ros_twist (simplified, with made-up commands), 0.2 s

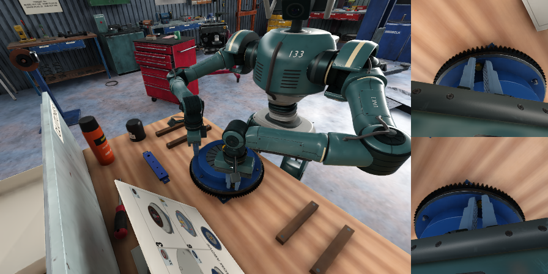R 438 -114 90, 0 0 -100, -66 -76 0, 10. L 461 98 87, 1 0 -100, 47 -88 0, 16. Base. Camera 777 347 593, -52 -61 -60, -74 68 -5

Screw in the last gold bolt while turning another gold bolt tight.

right_twist: {linear: {x: -0.007, y: -0.008, z: 0.000}, angular: {x: -0.03, y: 0.04, z: -1.66}}
right_gripper: {position: 0.000}
left_twist: {linear: {x: -0.005, y: 0.005, z: 0.001}, angular: {x: 0.00, y: 0.00, z: 1.63}}
left_gripper: {position: 0.025}
cmd_vel: {linear: {x: 0.000, y: 0.000}, angular: {z: 0.00}}
